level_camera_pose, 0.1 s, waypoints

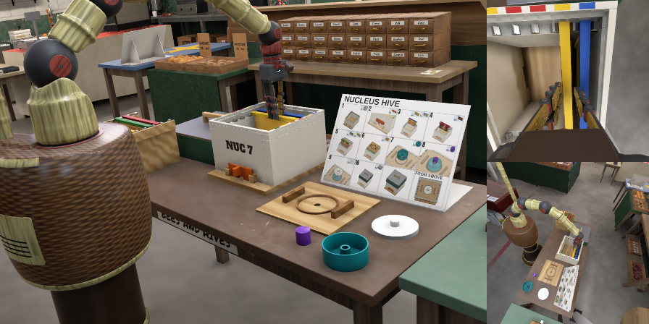R 65 476 1760, 0 100 -1, 73 1 68, 28. Base. Camera 676, -4 35 94, 99 12 0
R516619690500600499573501568028 B500500500

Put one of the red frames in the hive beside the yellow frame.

R516614690500600500573500568024 B500499500
